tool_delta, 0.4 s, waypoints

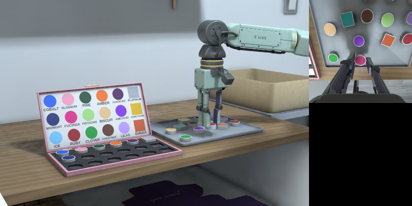R 158 293 1183, 0 100 0, 87 0 49, 30. Base. Camera 345, 0 20 98, 100 1 0

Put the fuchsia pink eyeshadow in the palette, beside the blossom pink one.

R493339485500500500497 B500500500
